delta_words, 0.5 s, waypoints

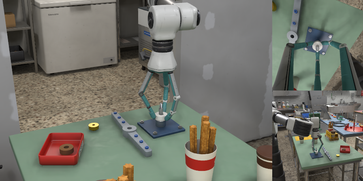R 71 477 1043, 0 100 0, 98 0 21, 31, tips 0 -22 199, 19 11 199, -19 10 200. Base. Camera 522, 0 36 93, 100 1 0

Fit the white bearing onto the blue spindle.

R up 4 tipaway 0 close 1t500499500i501500500m499500500 B501500500
